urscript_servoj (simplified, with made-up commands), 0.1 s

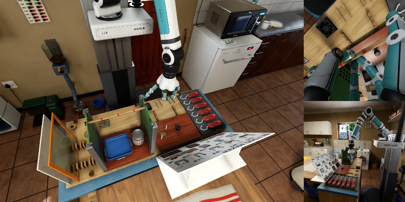R joints -22 42 115 -3 23 24, 489 170 184, 0 -2 -100, 100 0 1, 8, tips 0 -12 146, 94 -30 143, 7 10 146, -7 10 146, -97 -32 142. Torso joints 987. Base. Camera 940 -98 757, -60 25 -76, 35 94 4
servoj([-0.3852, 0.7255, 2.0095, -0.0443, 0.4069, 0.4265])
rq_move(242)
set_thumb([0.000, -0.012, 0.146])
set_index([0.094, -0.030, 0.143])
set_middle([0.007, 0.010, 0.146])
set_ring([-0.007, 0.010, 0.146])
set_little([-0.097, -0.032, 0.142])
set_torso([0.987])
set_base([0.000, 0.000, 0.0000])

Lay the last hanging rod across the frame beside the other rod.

servoj([-0.3440, 0.5956, 2.0685, -0.0695, 0.4888, 0.4060])
rq_move(255)
set_thumb([0.000, -0.004, 0.142])
set_index([0.090, -0.030, 0.145])
set_middle([0.004, 0.004, 0.143])
set_ring([-0.004, 0.005, 0.143])
set_little([-0.096, -0.031, 0.142])
set_base([0.000, 0.000, -0.0001])
